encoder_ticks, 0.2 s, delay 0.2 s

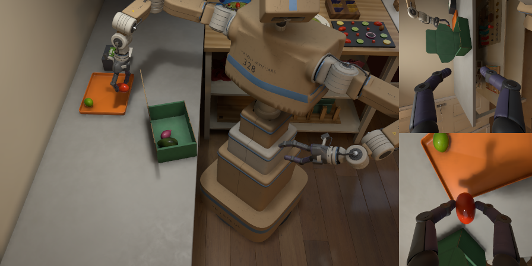R joints 121 59 -122 84 -76 8 -79, 446 -499 112, 19 -5 -98, -96 -22 -17, 34, tips 0 -25 146, 0 25 146. L joints 104 99 -109 125 -29 39 73, 325 271 190, 29 -88 -37, -28 29 -91, 57, tips 0 37 146, 0 -36 147. Torso joints 436. Base. Camera 1120 588 1219, -48 -44 -76, -67 74 0
3429,2717,664,2999,1181,2143,1145,34,0,-25,146,0,25,146,3233,3169,809,3468,1722,2488,2879,57,0,37,146,0,-36,147,436,0,0,2048

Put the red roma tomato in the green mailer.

3609,2849,610,3289,1095,2245,1410,19,0,-20,144,0,16,144,3231,3166,805,3465,1725,2487,2877,57,0,37,146,0,-36,147,438,0,0,2048
